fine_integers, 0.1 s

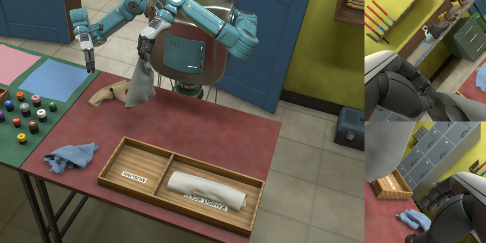R 446 -312 972, 35 23 -91, 77 48 42, 52, tips 15 13 124, 21 80 125, 4 81 125. L 530 -42 1160, 25 -8 -97, -92 29 -26, 0, tips 14 -42 123, 21 -54 124, 4 -55 125. Base. Camera 1644 384 2025, -69 -17 -70, -29 95 6
44600,-31193,97218,13929,25236,5559,5177,1501,1346,12428,2091,7981,12540,413,8065,12538,52965,-4177,116010,-17585,23957,-3222,0,1426,-4161,12290,2147,-5447,12449,366,-5512,12472,0,0,0

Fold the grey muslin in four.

44570,-31190,97256,13942,25206,5531,5240,1433,1318,12434,2098,7971,12531,410,8016,12534,52439,-1661,118283,-18285,23478,-2975,0,1612,-5197,11915,2070,-4727,12166,392,-5192,12341,0,1,0
